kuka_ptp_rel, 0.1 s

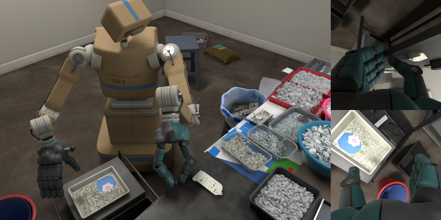R joints 42 37 111 46 -101 41, 647 -252 488, 34 23 -91, 92 -26 28, 156, tips 0 -96 181, 43 93 184, 14 93 184, -14 93 184, -43 93 184. L joints 80 26 91 13 -108 -74, 829 228 744, 67 7 -74, -4 100 7, 12, tips 0 21 180, 43 -17 183, 14 -17 183, -14 -17 183, -43 -17 183. Torso joints 87. Camera 1357 188 1457, -78 1 -63, 1 100 0

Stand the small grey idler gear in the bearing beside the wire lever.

L: PTP_REL {A1 -0.23, A2 -0.62, A3 0.48, A4 -1.49, A5 0.02, A6 -2.41}
L: GRIP(12.1)
